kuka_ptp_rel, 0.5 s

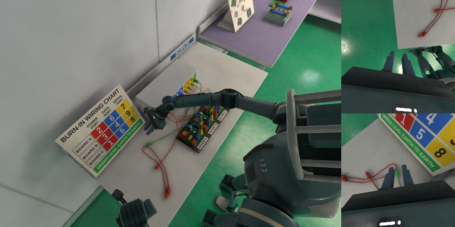R joints 66 12 -68 58 76 -55 -24, 635 22 129, 31 54 -78, 87 -49 0, 22. L joints 77 81 -60 115 94 -102 12, 381 380 292, 8 -3 -100, -38 -92 0, 22. Torso joints 462. Base. Camera 251 398 1055, 30 -48 -82, -84 -54 1

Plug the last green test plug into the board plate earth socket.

R: PTP_REL {A1 -2.70, A2 -3.86, A3 -0.94, A4 -9.23, A5 3.55, A6 4.16, A7 -9.16}
